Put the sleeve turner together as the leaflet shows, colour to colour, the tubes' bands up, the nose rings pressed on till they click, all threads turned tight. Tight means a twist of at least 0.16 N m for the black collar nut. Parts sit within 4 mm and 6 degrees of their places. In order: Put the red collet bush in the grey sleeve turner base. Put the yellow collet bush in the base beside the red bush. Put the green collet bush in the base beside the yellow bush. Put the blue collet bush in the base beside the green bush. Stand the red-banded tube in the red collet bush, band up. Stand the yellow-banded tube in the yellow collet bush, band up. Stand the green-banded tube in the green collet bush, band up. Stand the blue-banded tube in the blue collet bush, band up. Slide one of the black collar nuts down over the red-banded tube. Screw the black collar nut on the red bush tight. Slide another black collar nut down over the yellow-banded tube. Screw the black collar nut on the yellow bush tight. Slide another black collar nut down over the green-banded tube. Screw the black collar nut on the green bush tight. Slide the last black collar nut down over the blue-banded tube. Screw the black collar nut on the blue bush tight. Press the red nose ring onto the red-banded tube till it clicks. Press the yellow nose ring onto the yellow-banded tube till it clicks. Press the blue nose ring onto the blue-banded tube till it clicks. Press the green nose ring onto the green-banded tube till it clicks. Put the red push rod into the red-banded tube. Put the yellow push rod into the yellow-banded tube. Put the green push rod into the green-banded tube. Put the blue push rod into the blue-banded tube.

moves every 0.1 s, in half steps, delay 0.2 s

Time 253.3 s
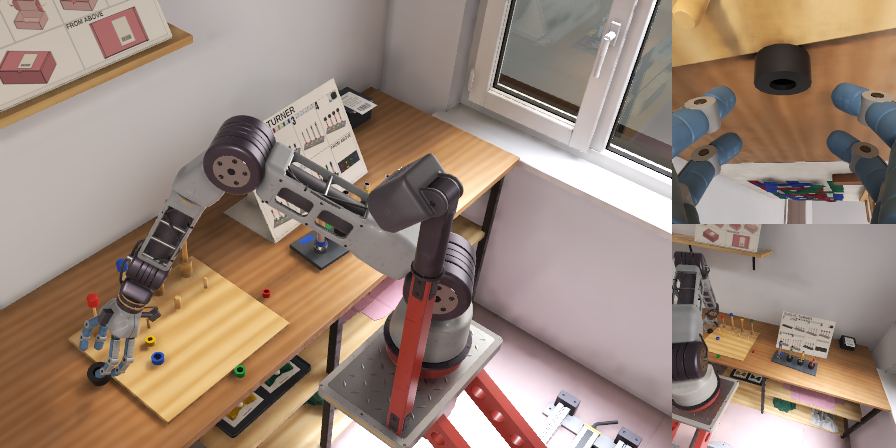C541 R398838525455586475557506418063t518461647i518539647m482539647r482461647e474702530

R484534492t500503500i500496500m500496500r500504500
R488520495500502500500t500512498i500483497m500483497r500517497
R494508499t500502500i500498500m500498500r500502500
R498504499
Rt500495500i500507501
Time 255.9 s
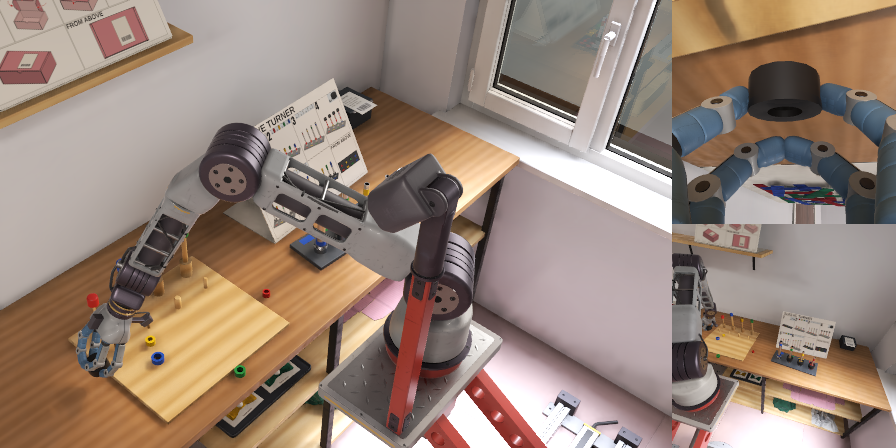C541 R394838524455586477555507417040t518473646i518528646m482505640r482495640e473704527

R535450533498508500500
R551450547496512499500
R568452560491514498500
R576458568489516498500
R581464573487520499500
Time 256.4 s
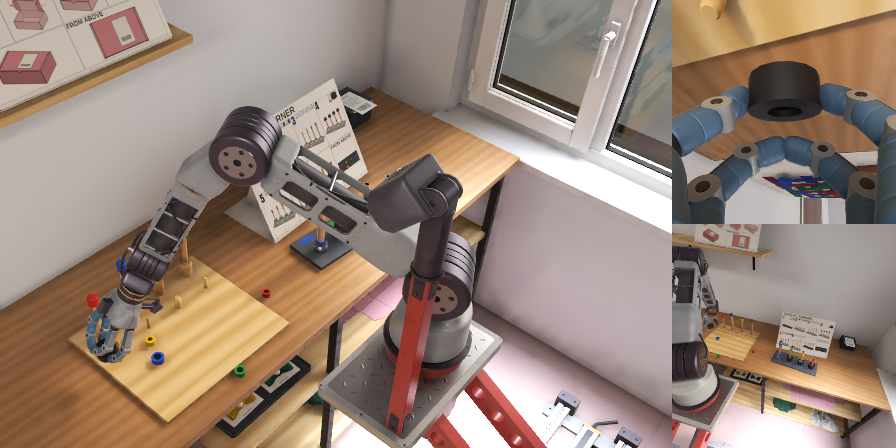C541 R400829529453586478551506414040t518473646i518528646m482505640r482495640e478695531

R582466575487522499500
R582468575488524501500
R581468573488526503500
R581468573490528502500
R581468573490528502500
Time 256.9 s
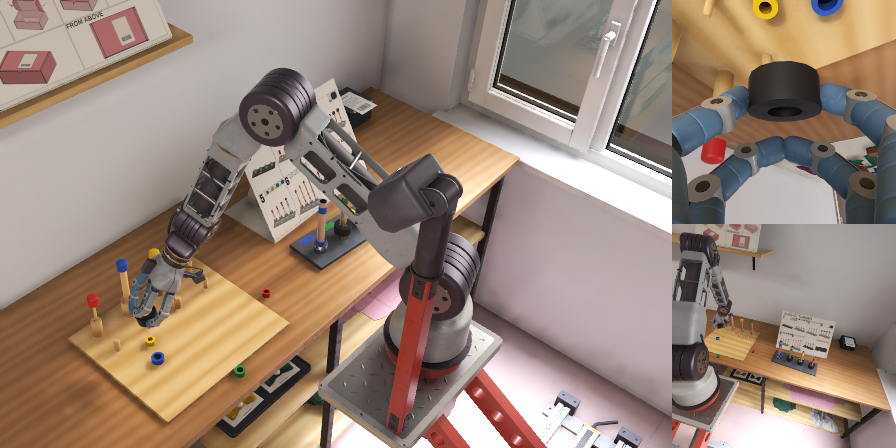C541 R420819547449583478535497406040t518473646i518528646m482505640r482495640e491683543

R583468572491530504500
R584468574491532506500
R583468572494534508500
R581468573496534507500
R581468571499534506500
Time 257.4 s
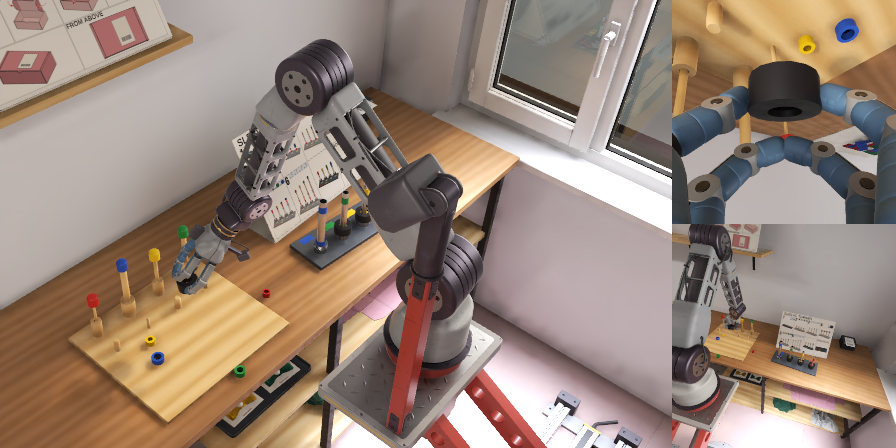C541 R441811566441579485510489401040t518473646i518528646m482505640r482495640e507674553

R581468571501536506500
R581468571501536506500
R581468573503536503500
R581468571505534503500
R581468569507534502500
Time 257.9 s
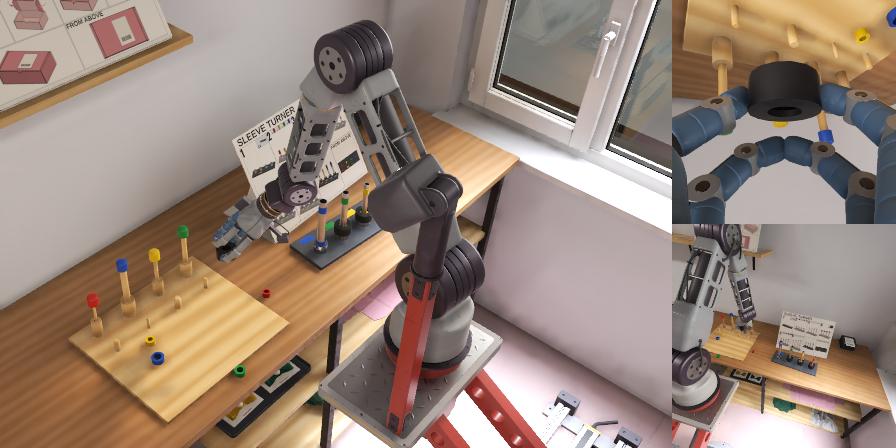C541 R461802585434575504481488403040t518473646i518528646m482505640r482495640e523666558

R579468571509534502500
R579468571508534500500
R580472573508532498500
R581474573510530498500
R582480575509528496500
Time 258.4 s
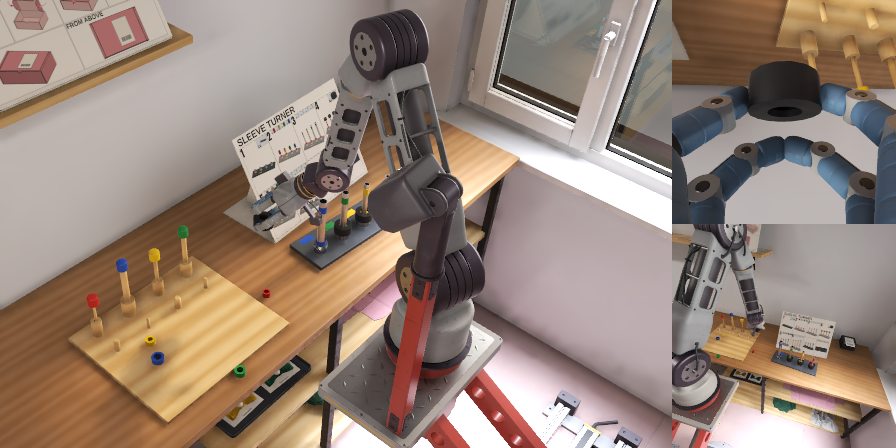C541 R482794604437573527453492412040t518473646i518528646m482505640r482495640e538660558

R580486573509528496500
R575498570507524496500
R566510560507518496500
R548526546504512499500
R529534528502508501500
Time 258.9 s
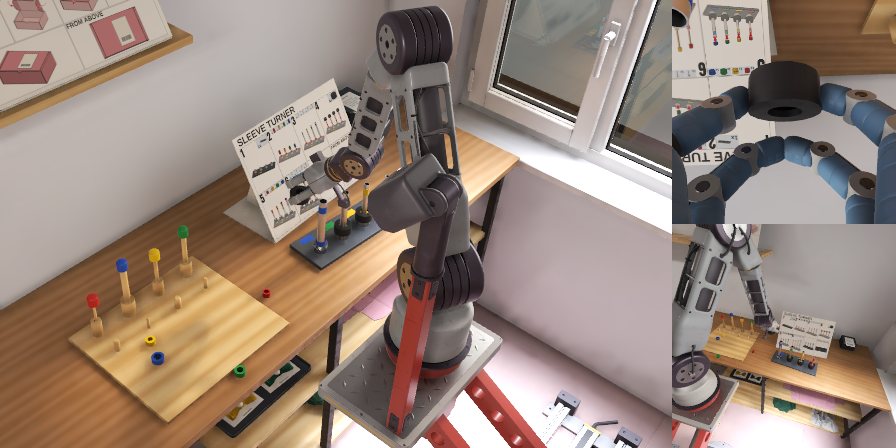C541 R502790623448572546433499425040t518473646i518528646m482505640r482495640e548658559

R516532515
R508522506
R503512503500500500500
hold
hold
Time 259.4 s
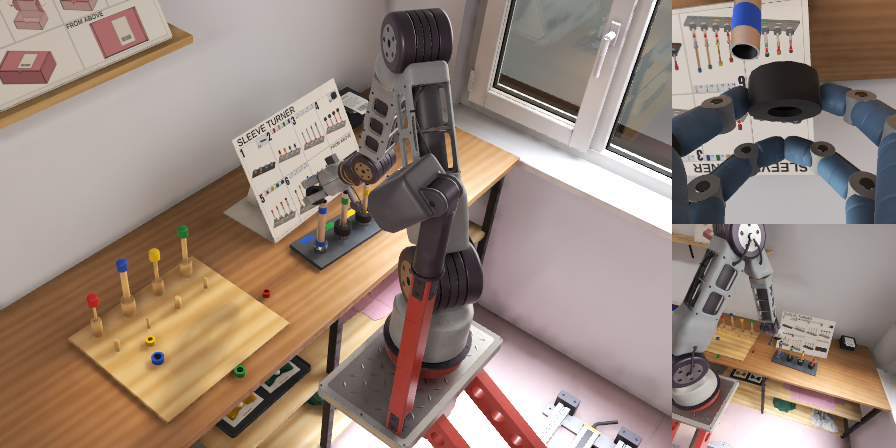C541 R510797630451571551429501430040t518473646i518528646m482505640r482495640e549663568

hold
R505504503
R510508508
R513510513
R516508515
R515508513
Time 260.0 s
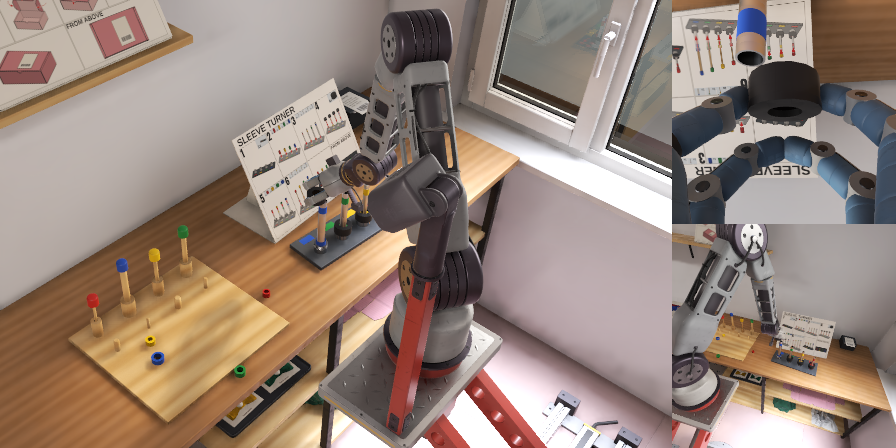C541 R511798631451571551429501430040t518473646i518528646m482505640r482495640e550664569

R515508511
R511508510
R506508509
R503516503
R502524500
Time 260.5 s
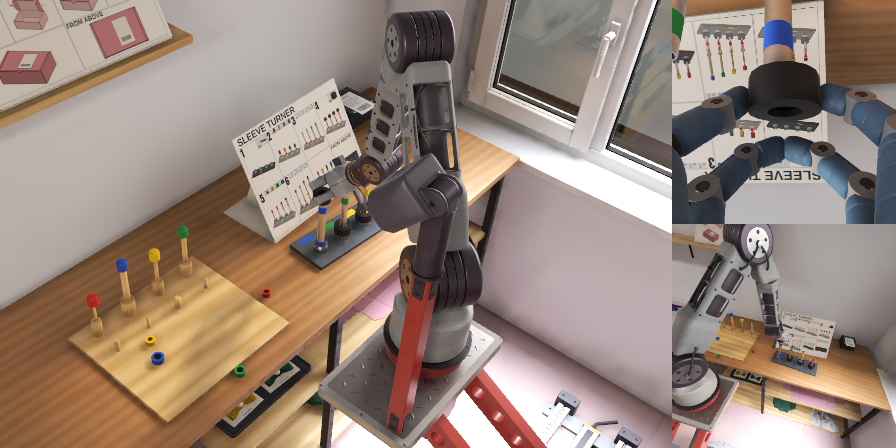C541 R515800634451571551429501430040t518473646i518528646m482505640r482495640e552666573

R500526500
R500524500
R500520500
R500518500
R500512500
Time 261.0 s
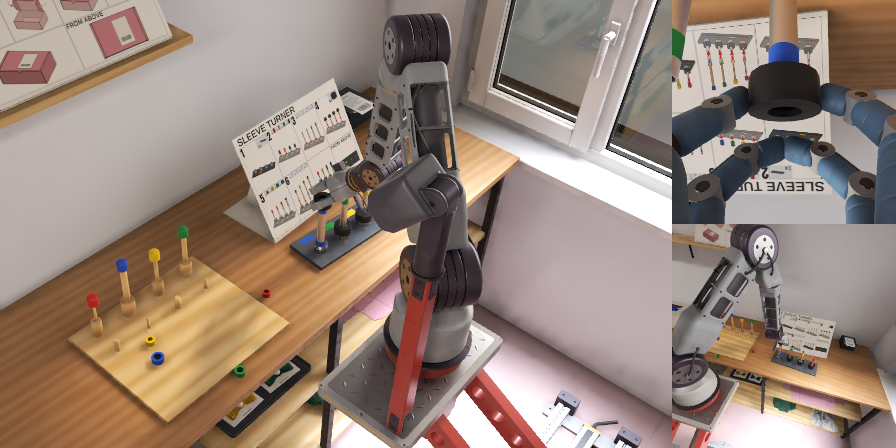C541 R515805634451571551429501430040t518473646i518528646m482505640r482495640e551669577

hold
hold
hold
R500518500
R500540500
R500564500498500500500
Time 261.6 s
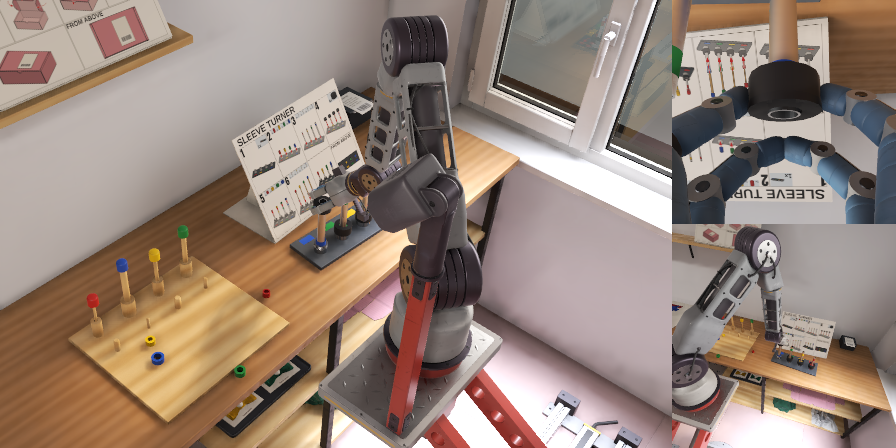C541 R515808634451571551429501430040t518473646i518528646m482505640r482495640e551671580

R500572500
R498580500
R500578498
R500572498
R500560500
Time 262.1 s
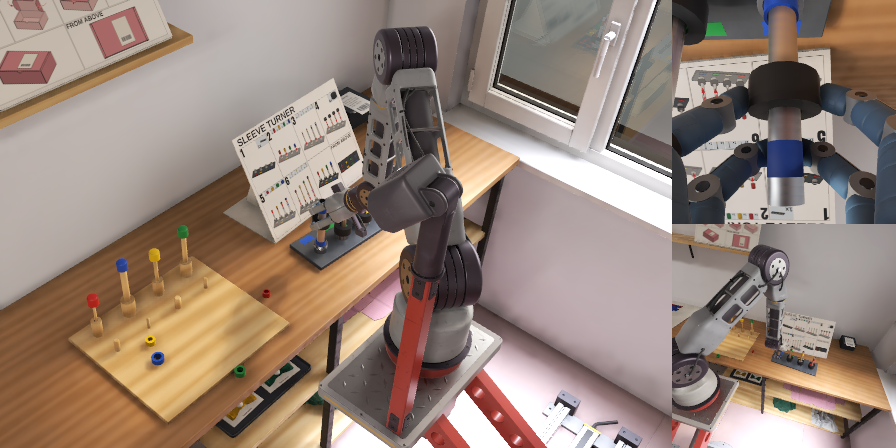C541 R515825634450571550429500430040t518473646i518528646m482505640r482495640e547688594

R500544500
R500528500
R500516500
R500510500t500532487i499454476m500481488
R498508499t500534486i500455478
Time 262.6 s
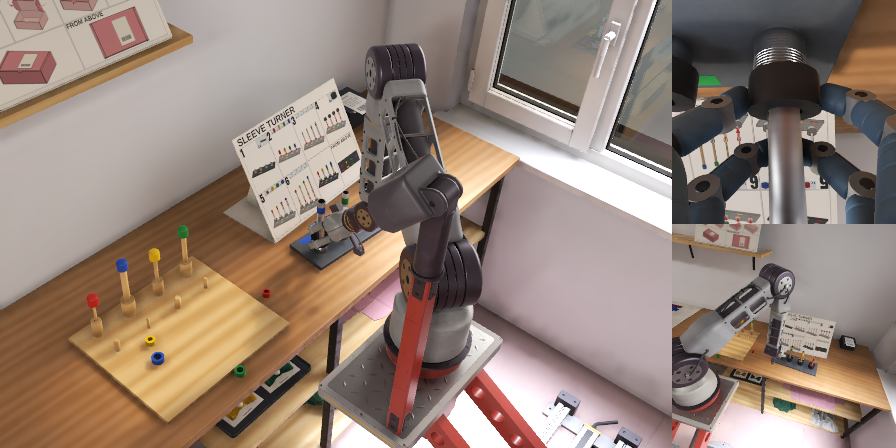C541 R515836634451571550429500430040t518473646i518528646m482505640r482495640e546697600

hold
hold
hold
hold
hold
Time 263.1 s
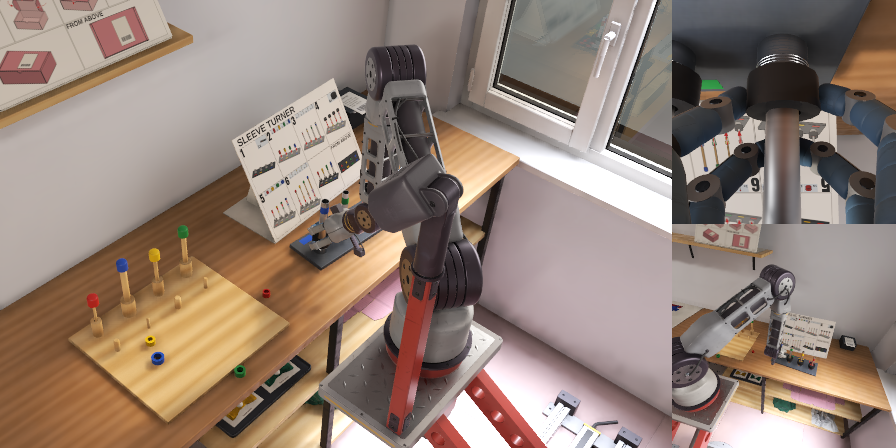C541 R516837634451571550429500430040t518472646i518527646m482505640r482495640e546698600

Rt501531488i500459481m500482490r500518490
R496508499t500514496i500480494m500492496r500508496
Rt499500500i500500501m500499500r500501500
Rt500499500m500501500r500499500
Ri500501500
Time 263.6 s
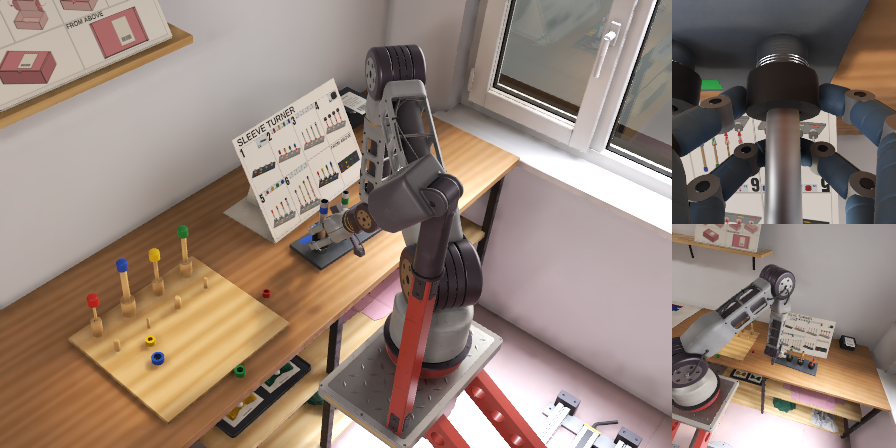C541 R515837634451571550429500430040t518472646i518527646m482505640r482495640e546698600

Rm500500499r500500499
Rt500500499i500502500m500501500r500499500
Rt500496500i500506500m500507502r500493502
Rt500493500i500507500m500518504r500483504
Rt500493500i500505500m500522505r500478505
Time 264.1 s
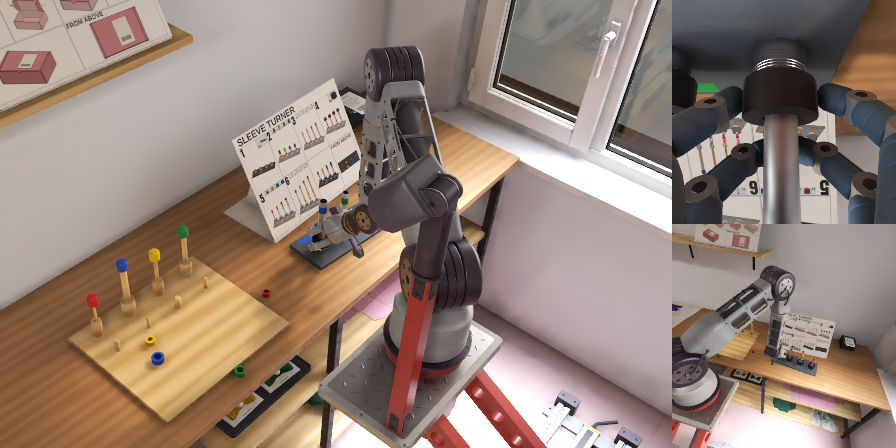C541 R515838634451571550429500430046t518468646i518529646m482507640r482492641e545699601

Rt500497500i500502500m500518504r500482504
Rt501501500i500499500m500511502r500488502
Rt501503500m500506501
R514510488t500504500
R530526470500500502500r500498500
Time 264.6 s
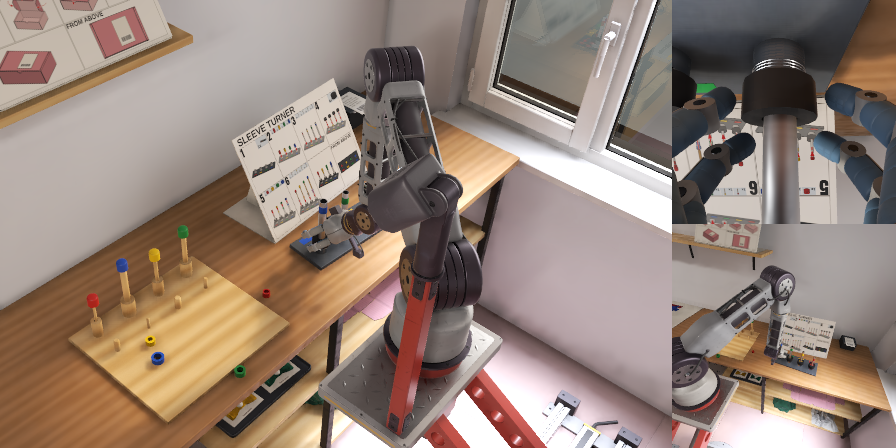C541 R515838634451571550429500430058t518462646i518535647m482530646r482469646e545699601

R523528466m500501500
R496516476
R489504482t500501500
R506502476
R515502468r500508500
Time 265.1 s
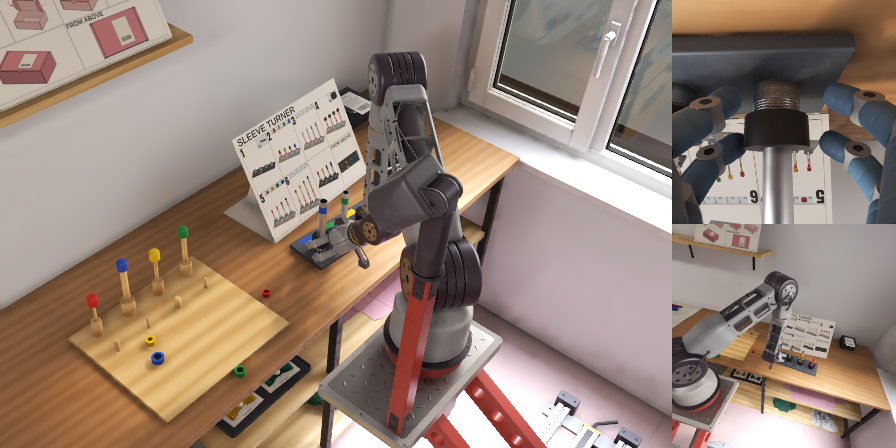C541 R518842629450570550429500430053t518465646i518534647m482533646r482463647e547703603

R513500462r500510499
R526500490r500512499
R549502533r500513499
R539502550
R502500533r500499500
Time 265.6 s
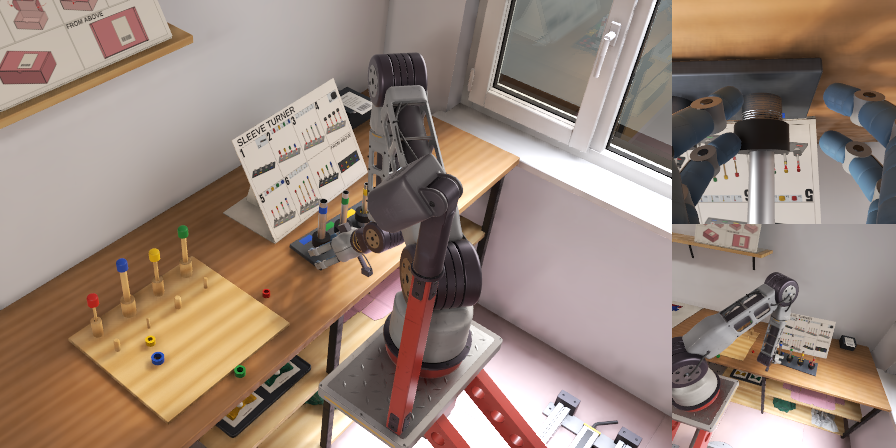C541 R521842623450571550429500430052t518466646i518534647m482534646r482463647e549704604

R471500517r500496500
R466500523
R465500508m500496500
R463498484
R477500466m500495500
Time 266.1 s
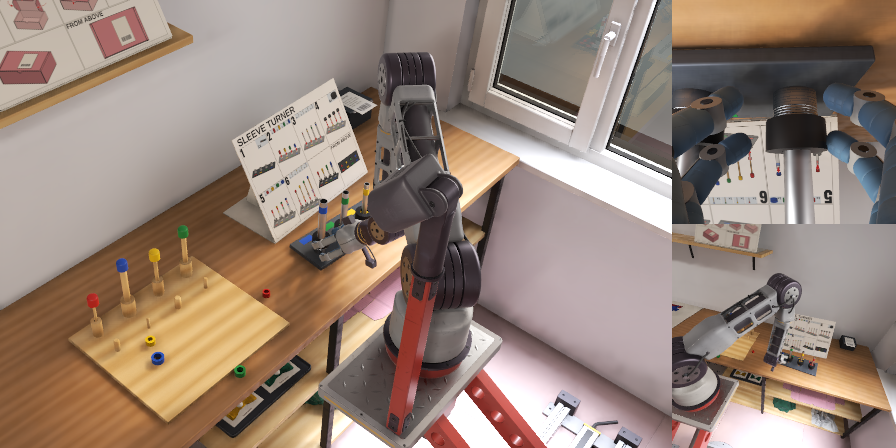C541 R522842631450570550429500429052t518466646i518534647m482538647r482467646e552703604

R502500467m500499500
R514502464r500506500
R513502462m500501500r500509500
R527502491r500511499
R549500533r500512499
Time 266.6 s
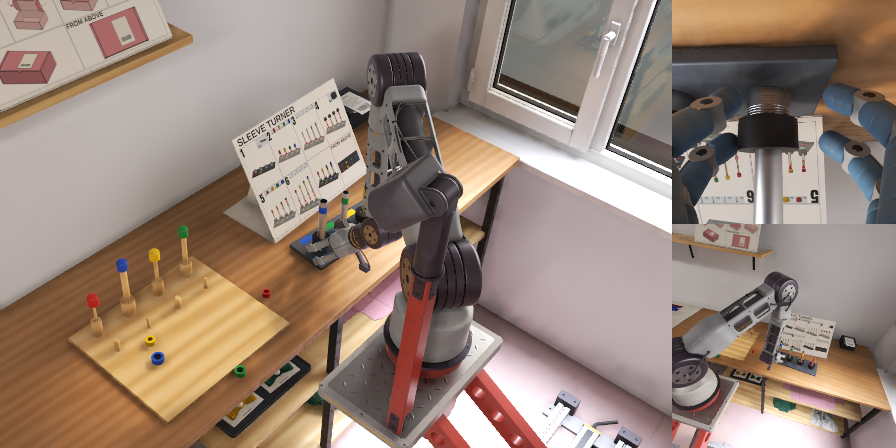C541 R519842625450570551429500430052t518466646i518534647m482533647r482459647e548704604

R540500548
R501500531r500500501
R471500517r500497500
R466500523r500497500
R465500508m500497500r500498500
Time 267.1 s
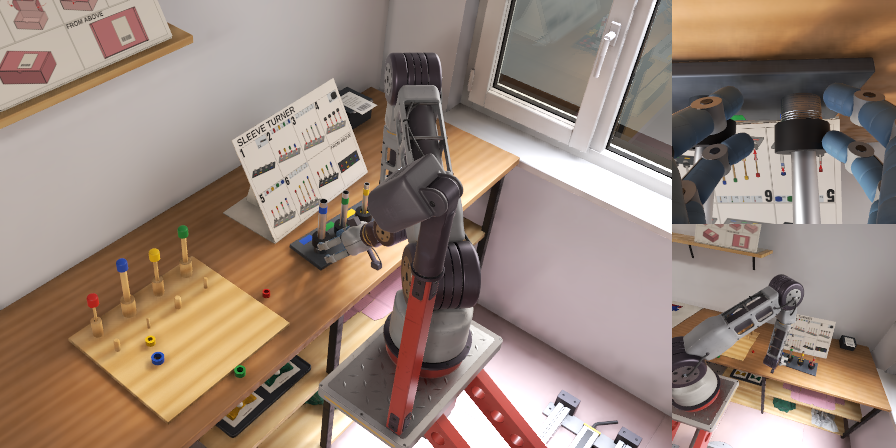C541 R525842629450571550429500430052t518466646i518534647m482536646r482469646e555704605

R461500485m500495500
R477500466m500495500
R502500467m500499500
R516502463
R513502462r500509499
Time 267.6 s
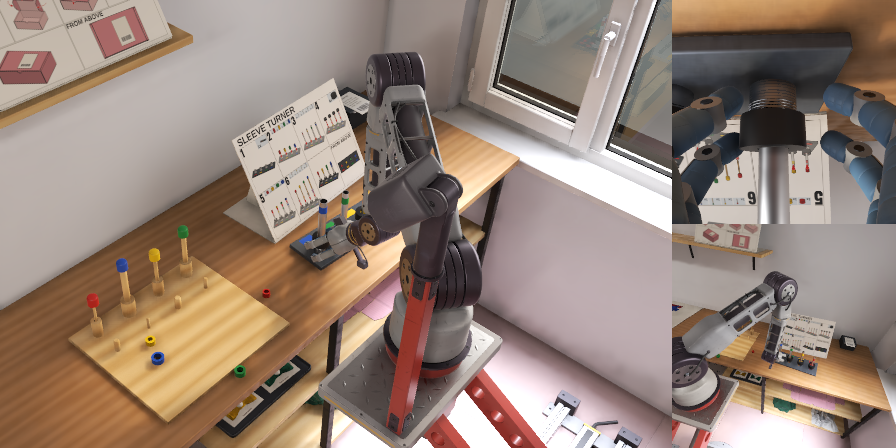C541 R517842628450570550429500430052t518466646i518534647m482534647r482461647e547703603

R527502491r500511499
R549500533r500512499
R540500548r500509499
R501500531r500501500
R471500517r500497500
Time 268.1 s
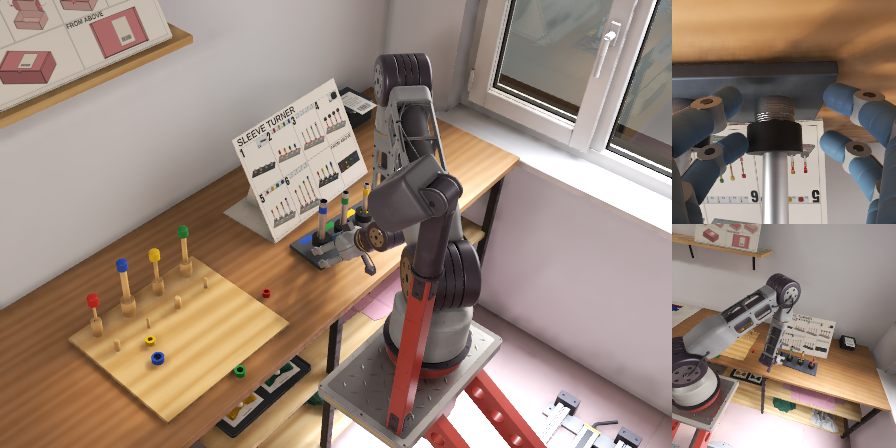C541 R524842626450570550429500430052t518466646i518534647m482534647r482467646e553704605

R466500523
R465500508m500496500
R461500485
R477500466m500495499
R502500467m500499500
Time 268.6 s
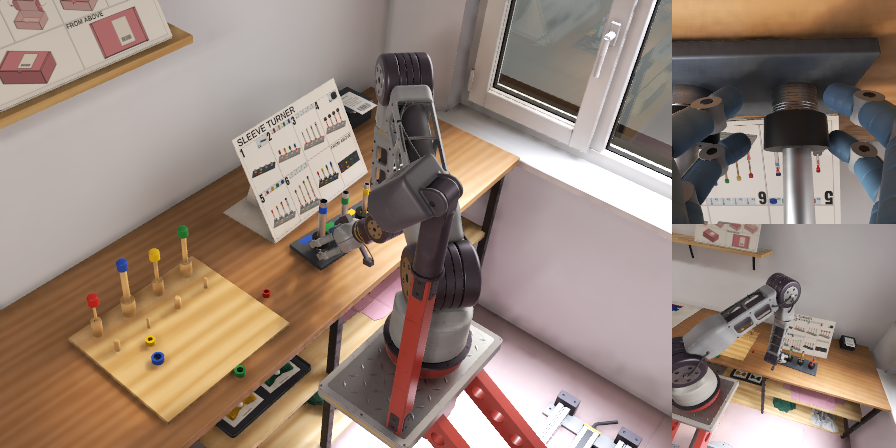C541 R520843631450570550429500429052t518466646i518534647m482537647r482467646e550704604

R514502464r500506500
R513502462m500501500r500509499
R528502489r500511499
R551500533r500512499
R540500548
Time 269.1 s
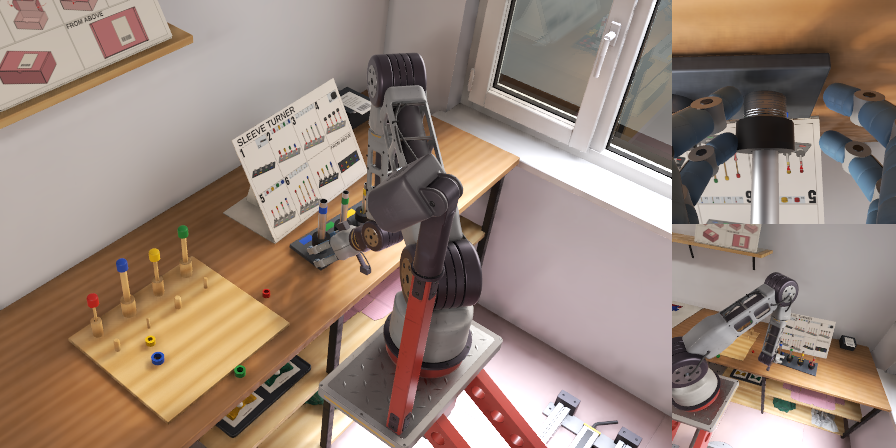C541 R520842623450571551429500430052t518466646i518534647m482533647r482458647e548704604

R502500533r500500501
R469502518r500497500
R466500523r500497500
R465500508m500496500
R463500484m500495500
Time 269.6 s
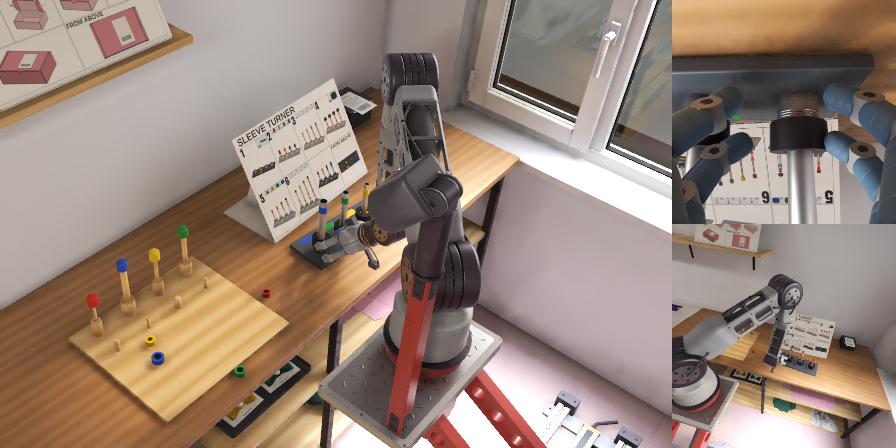C541 R523843630450571550429500429052t518466646i518534647m482538646r482467647e552704605

R477500466m500495500
R502500467m500499500
R514500464
R513502462m500501500r500509499
R526502490r500511499
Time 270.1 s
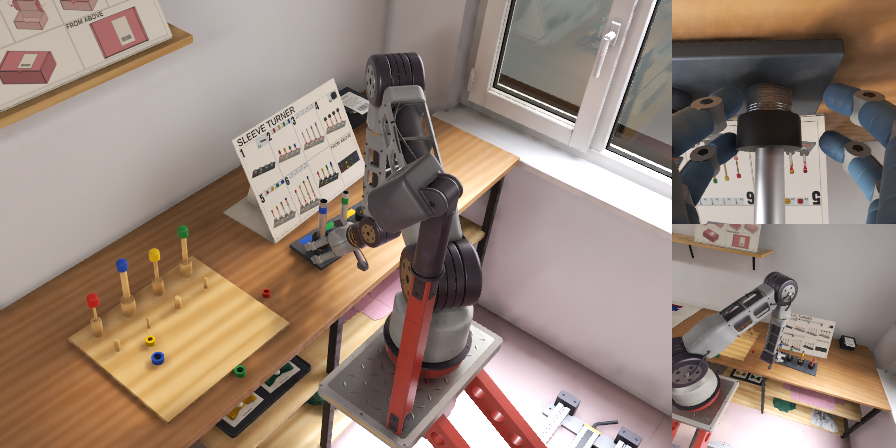C541 R518843627450570551429500430052t518466646i518534647m482533646r482459647e547704604

R551500533r500512499
R540500548
R502500533r500500501
R469500518r500497500
R466500523r500497500
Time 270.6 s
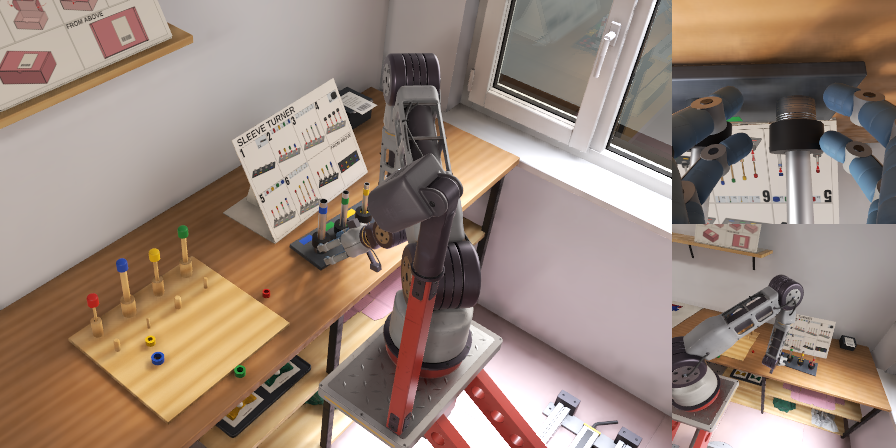C541 R527843628450570550429500430052t518466646i518534647m482535646r482469646e556704605

R465500508m500496500r500498500
R463500484m500494500
R477500466
R502500467m500499500
R514502464
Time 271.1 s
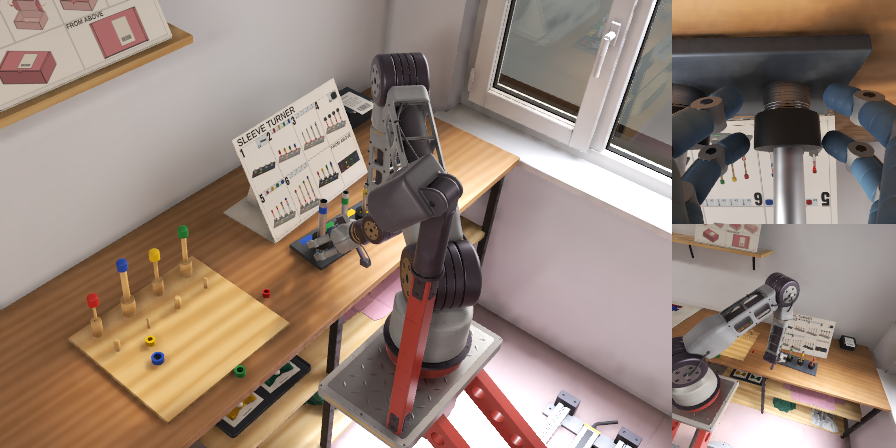C541 R518843630450570550429500430052t518466646i518534647m482534646r482466647e548704604

R513502462m500501500r500509499
R526502490r500510499
R551500533r500512499
R540500548r500509499
R502500533r500501500
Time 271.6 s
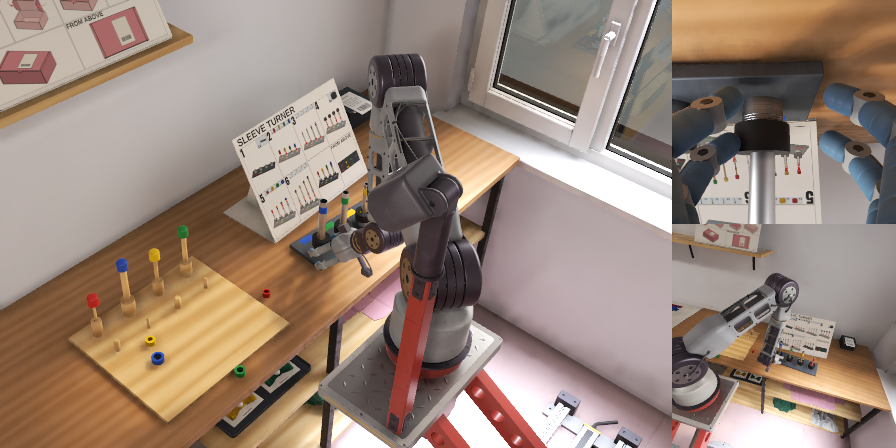C541 R521843623450571550429500430052t518466646i518534647m482534647r482462647e549705605

R469500518r500497500
R466500523
R474500510m500496500
R482500492m500494500
R491500482m500494500
